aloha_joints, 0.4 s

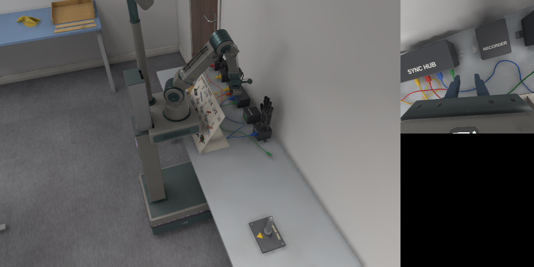R joints 21 36 33 129 -59 18 74, 478 66 124, 17 7 -98, -20 -97 -11, 34. Torso joints 603. Base. Camera -233 -1379 1465, 21 66 -72, 95 -32 -2
[0.364, 0.624, 0.576, 2.250, -1.028, 0.313, 1.287, 0.31, 0.603, 0.000, 0.000, 0.000]

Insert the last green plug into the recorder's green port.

[0.714, 0.563, 0.622, 2.312, -0.937, 0.283, 1.159, 0.31, 0.602, 0.000, 0.000, 0.000]
